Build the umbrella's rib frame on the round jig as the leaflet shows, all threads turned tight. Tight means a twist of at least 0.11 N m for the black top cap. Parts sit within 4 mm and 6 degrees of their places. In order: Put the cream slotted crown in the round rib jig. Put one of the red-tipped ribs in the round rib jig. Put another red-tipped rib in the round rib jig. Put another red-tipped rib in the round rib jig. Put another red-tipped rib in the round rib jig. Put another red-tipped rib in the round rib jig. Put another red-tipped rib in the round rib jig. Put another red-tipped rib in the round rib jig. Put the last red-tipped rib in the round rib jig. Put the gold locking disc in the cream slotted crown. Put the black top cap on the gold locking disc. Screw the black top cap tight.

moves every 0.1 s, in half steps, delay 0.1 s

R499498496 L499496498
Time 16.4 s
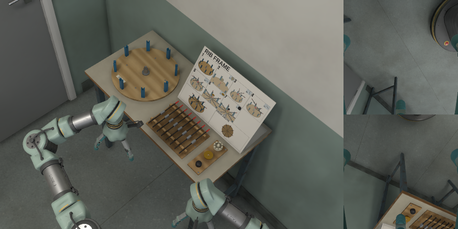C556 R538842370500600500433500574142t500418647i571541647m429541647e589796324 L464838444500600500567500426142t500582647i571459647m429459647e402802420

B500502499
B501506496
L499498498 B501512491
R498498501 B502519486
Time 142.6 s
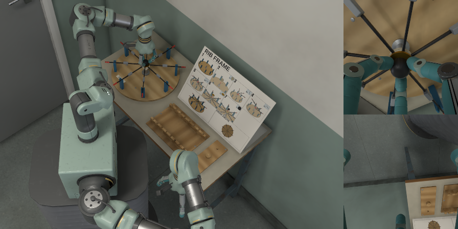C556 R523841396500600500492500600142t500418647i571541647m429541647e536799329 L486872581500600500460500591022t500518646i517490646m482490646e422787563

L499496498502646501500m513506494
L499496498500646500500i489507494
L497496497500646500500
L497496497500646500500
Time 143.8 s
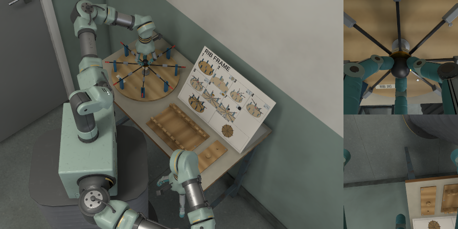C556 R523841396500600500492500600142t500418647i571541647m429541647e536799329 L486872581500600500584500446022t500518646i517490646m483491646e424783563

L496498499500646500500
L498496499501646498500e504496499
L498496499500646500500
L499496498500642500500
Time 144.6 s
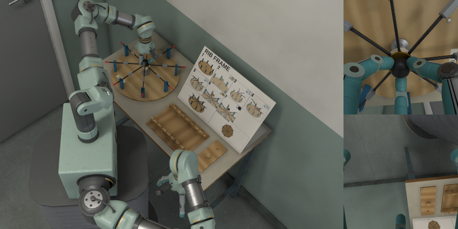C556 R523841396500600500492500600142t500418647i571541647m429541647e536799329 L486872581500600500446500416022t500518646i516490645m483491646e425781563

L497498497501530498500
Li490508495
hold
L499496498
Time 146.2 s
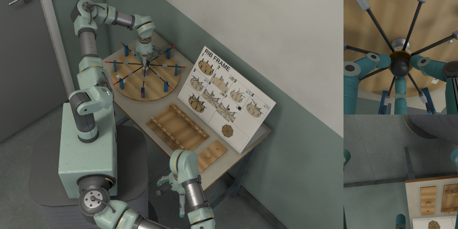C556 R523841396500600500492500600142t500418647i571541647m429541647e536799329 L486872581500600500519500402033t500525646i522488646m479487646e425782563

L499496498500352500500t500501501
L499496498500352500500e497516503
L499498498500354500500
L498498499501354498500i501499501
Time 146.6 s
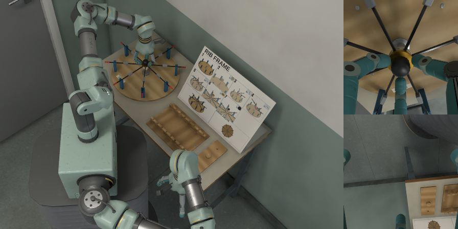C556 R523841396500600500492500600142t500418647i571541647m429541647e536799329 L486872581500600500587500451035t500526647i522488646m478487646e424784563

L499498498500354500500
L499496498500352500500
L499496498500352500500
L498496499500352500500e495516503
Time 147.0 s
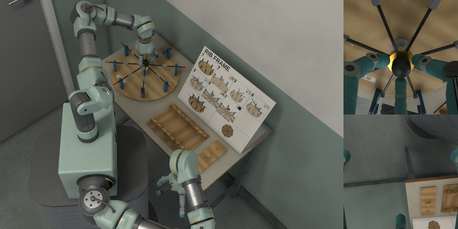C556 R523841396500600500492500600142t500418647i571541647m429541647e536799329 L486872581500600500594500534036t500526647i523487647m478487646e423785563

L498496499500354500500
L499496498500354500500
L497498497500354500500
L497496497500352500500
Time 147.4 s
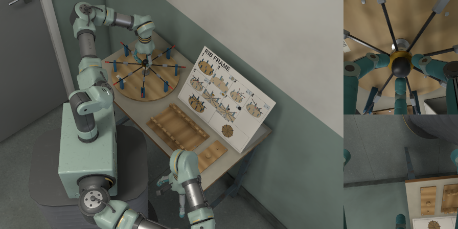C556 R523841396500600500492500600142t500418647i571541647m429541647e536799329 L486872581500600500535500594036t500526647i523487647m478487646e422787563

L499496498500352500500
L499496498500352500500e501514502
L499498498500354500500
L499498498500354500500
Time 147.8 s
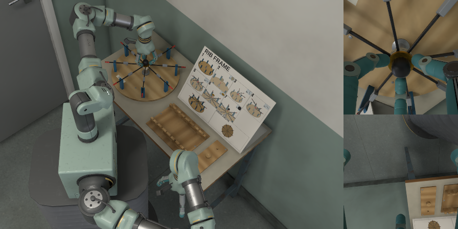C556 R523841396500600500492500600142t500418647i571541647m429541647e536799329 L486872581500600500452500588036t500526647i523487647m478487646e422788564

L498496499500354500500
L499496498500356500500e499518504
L499496498500374500500
L499496498500396500500
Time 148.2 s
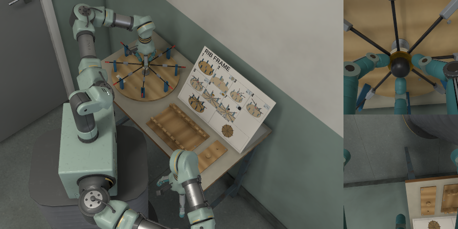C556 R523841396500600500492500600142t500418647i571541647m429541647e536799329 L486872581500600500402500522036t500526647i523487647m478487646e421790564

L499498498500424500500
L499498498500446500500
L499496498500470500500
hold
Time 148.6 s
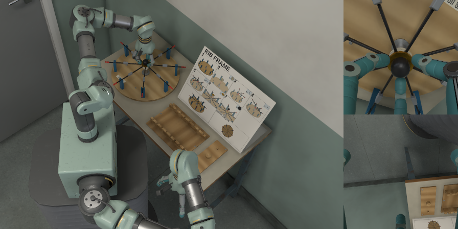C556 R523841396500600500492500600142t500418647i571541647m429541647e536799329 L486872581500600500403500477036t500526647i523487647m478487646e421791564

hold
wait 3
L496498499
hold
hold
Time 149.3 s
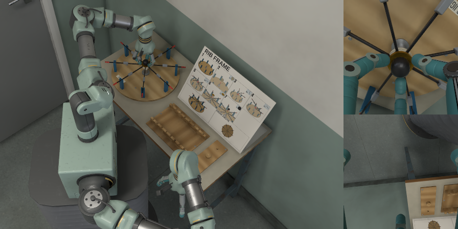C556 R523841396500600500492500600142t500418647i571541647m429541647e536799329 L486872581500600500403500474036t500526647i523487647m478487646e421791564

hold
L498496499501504498500t500495500i496503500m503502501
L498496499501510498500t500494500i495503500
L499496498500530500500t500494499i495503499m504502500
L499498498500554500500t500498499m502501499
